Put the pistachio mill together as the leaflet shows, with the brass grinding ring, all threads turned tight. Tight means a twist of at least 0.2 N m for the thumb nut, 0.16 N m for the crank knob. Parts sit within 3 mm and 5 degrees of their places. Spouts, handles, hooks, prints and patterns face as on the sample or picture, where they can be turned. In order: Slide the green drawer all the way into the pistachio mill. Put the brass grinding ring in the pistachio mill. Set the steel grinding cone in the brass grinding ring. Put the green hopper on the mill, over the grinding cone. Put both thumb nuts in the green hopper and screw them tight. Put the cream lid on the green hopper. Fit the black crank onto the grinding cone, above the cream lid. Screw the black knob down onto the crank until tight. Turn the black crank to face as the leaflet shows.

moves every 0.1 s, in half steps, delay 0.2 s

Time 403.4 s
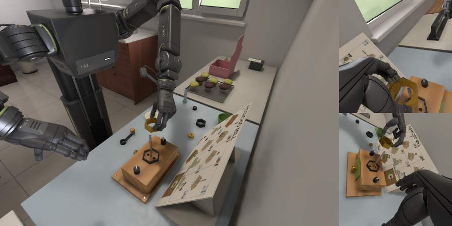C538 R440579310500600500597500526081t513490603i518589604m503590605r489590602l476588586e346540321 L490589350465593487464499593044t514492605i520435605m506435605r491464547l482465542e495503438

L496504492500492500500
L498500499
hold
hold
hold
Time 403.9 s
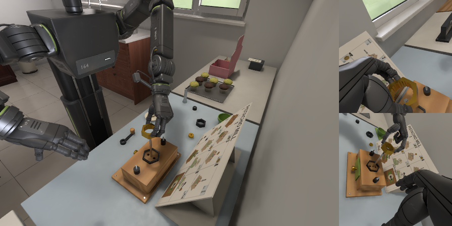C538 R440579311500600500597500526081t513490603i518589604m503590605r489590602l476588586e346540321 L489591345467593484455499589044t514492605i520435605m506435605r491464547l482465542e488502431

L499506504498500499500
L501516506
L501538506500502497500
L501562506
L500586503t501469493i498517497
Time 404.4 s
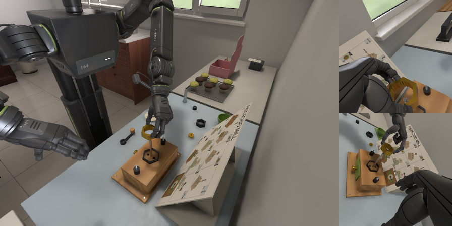C538 R440579311500600500597500526081t513490603i518589604m503590605r489590602l476588586e346540321 L489592345467593484455500589044t514492605i520435605m506435605r491464547l482465542e489502430

L499602504e535588481
L499604504e539596489
L499598504e535596494
L499580504e527582498
L499560504e518564499
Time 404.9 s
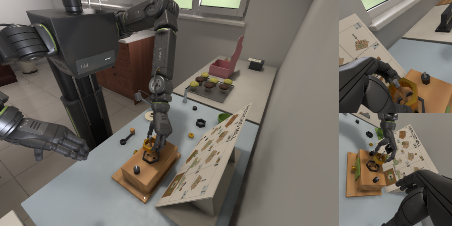C538 R440579310500600500597500526081t513490603i518589604m503590605r489590602l476588586e346539321 L489610345467593484456500590044t513492604i520435606m506435605r491464547l482465542e494515427

L499540504e513546500
L499528504e507534498
L499518504e504524498
L500510503e503516500
L500506503e501512498
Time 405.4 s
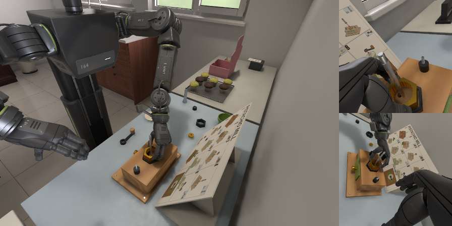C538 R440579311500600500597500526081t513490603i518589604m503590605r489590602l476588586e346539321 L489621346468593484456500590044t513492604i520436606m506435605r491464547l482465542e498528427

Le498506496
hold
hold
hold
hold
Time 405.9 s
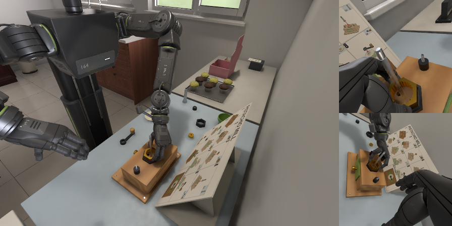C538 R440579311500600500597500526081t513490603i518589604m503590605r489590602l476588586e346540321 L489622346468593484456500590044t513492604i520436606m506435605r491464547l482465542e499530428

Lt502476496i499512498m499511497
Lt500492499i500504499m500504499
Lt500501500i500499500m500499500
Lt500501500e500502500
Lt500501500i500498500m500498500
Lt500501500i500497500m500497500
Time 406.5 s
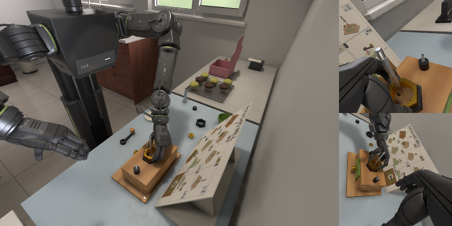C538 R440579311500600500597500526081t513490603i518589604m503590605r489590602l476588586e346540321 L489622346468593484456500590047t513494604i520435605m506435605r491464547l482465542e499530427

Lt500503500i500493500m500493500r500501501l500500501
Lt500506500i500489500m500487501
Lt500503500i500492500r500500504l500501503
Lm499495500r500501504l501502505
L498496503t500499500r500501506l500501503
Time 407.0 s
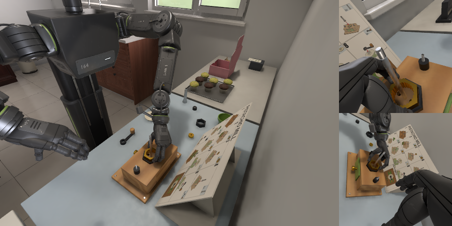C538 R440579311500600500597500526081t513490603i518589604m503590605r489590602l476588586e346539321 L489622346468593484456500590059t513499604i520427606m506427605r491465547l481465543e499530428

L498492503
L499484504t500499500r500500503l500500501
L504472505e499480504
L508462506r500500501l501500501e499472507
L519454512l500500501e503464515
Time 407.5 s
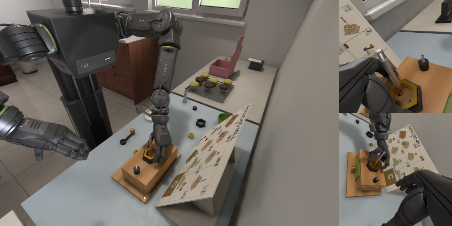C538 R440579311500600500597500526081t513490603i518589604m503590605r489590602l476588586e346539321 L489621346468593484456500590064t513499604i520423606m505422605r491466554l481466547e499529428

L528450516l500500501e501456516
L536456523l500500501e501458516
L538462522e499464514
L535472520
L525482517
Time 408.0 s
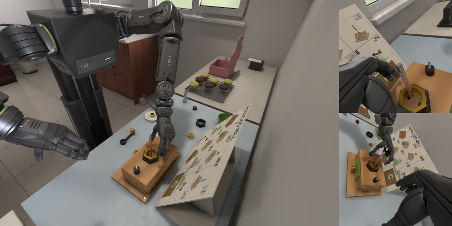C538 R440579311500600500597500526081t513490603i518589604m503590605r489590602l476588586e346540321 L493613347468593484456500590064t513499604i520423606m505422605r491466555l481466549e500522431

L514490511
hold
hold
hold
hold
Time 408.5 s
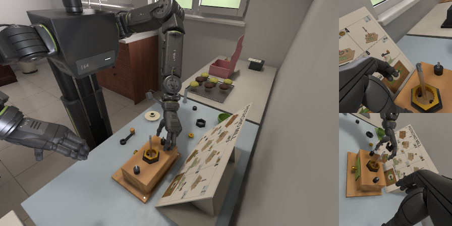C538 R440579311500600500597500526081t513490603i518589604m503590605r489590602l476588586e346540321 L498610350468593484456500590064t513499604i520423606m505422605r491466555l482466549e500519433

L503498515501500498500t500493500i500504500m500506500l501501501
L508498532t500488500i500510500m500511500
L516500558502500494500t500487500i500511500m500512500
L525500585502500494500t500495500i500509500m500505500
L531500610503500492500t500497500m500505500
L535498628505500491500i500502500m500502500
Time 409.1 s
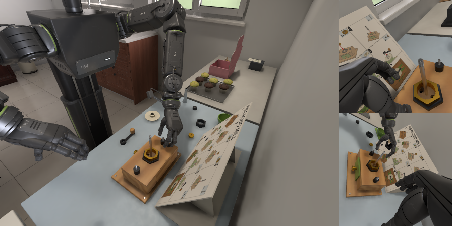C538 R440579310500600500597500526081t513490603i518589604m503590605r489590602l476588586e346540321 L499610354469594485456500590044t513489604i520432606m505432605r491466555l482467550e502518436

L536498637505500491500t501488499i499505499m500507499r500500499l500500499
L536498639506500489500t499500500i500501500m500501500r500500501l500500501
L536498639506500489500t500501500l500500501
L536496639506500492500e516494629
L536496642506500492500t500501500e511510645
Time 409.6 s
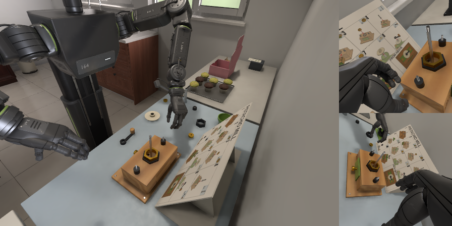C538 R440579311500600500597500526081t513490603i518589604m503590605r489590602l476588586e346540321 L507610377475596487455501590029t513481604i520439605m505439605r491466555l482467550e511517459

L536496642506500492500r500500499l500500499e503522656
L538496643507500491500e490534662
L536498642506502489500e476540664
L536498642507502491500e462548663
L536500642507500491500e447556659
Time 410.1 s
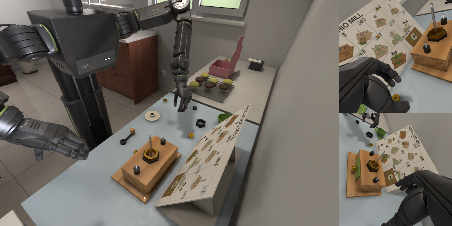C538 R440579311500600500597500526081t513490603i518589604m503590605r489590602l476588586e346540321 L515609404482598490455501589035t513484604i520437606m505437605r491466556l482467550e513519488

L536500642507500491500e431566657
L536504642507500491500e418580649
L536506642506500489500e405590636
L538510643506502489500
L540512645506500489500
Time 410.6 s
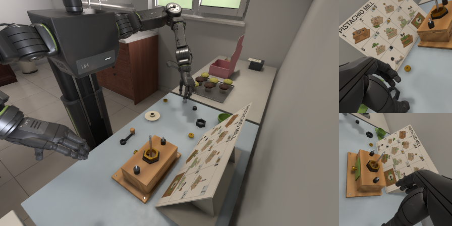C538 R440579311500600500597500526081t513490603i518589604m503590605r489590602l476588586e346539321 L523609432489599494455500589035t513484604i520437606m505437605r491466555l482467550e503531521

Re501498498 L539514642506500489500e406554576
L538518633507500491500e421532555
L535518621507500491500e438512541
L530514595507500491500
L521510567
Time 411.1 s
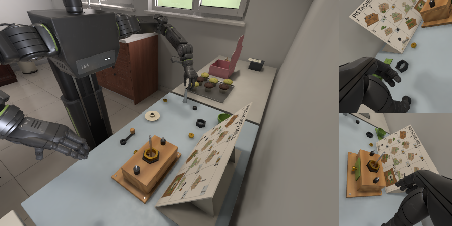C538 R440579311500600500597500526081t513490603i518589604m503590605r489590602l476588586e347540321 L531611459496600497455501589035t513484604i520437606m505437605r491466555l482467550e483545540

L512506540
hold
hold
hold
hold
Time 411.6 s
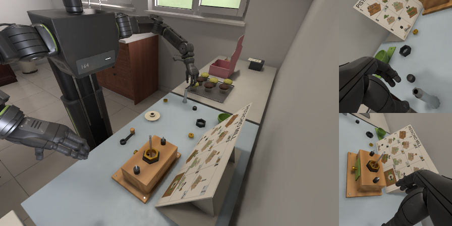C538 R440579311500600500597500526081t513490603i518589604m503590605r489590602l476588586e347540321 L535613473500600500455500589035t513484604i520437606m505437605r491466555l482467550e477546544

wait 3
L497500500
hold
hold
L492502497
L488506493
L482514491
L479522491
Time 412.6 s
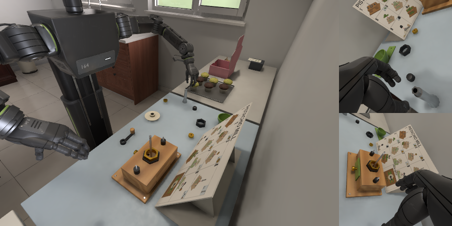C538 R440579311500600500597500526081t513490603i518589604m503590605r489590602l476588586e347540321 L535614472500600500455500589035t513484604i520437606m505437605r491466555l482467550e477546544

L479532491
L482540491
L488544496e521492489
L494544498e524488488
L496542499
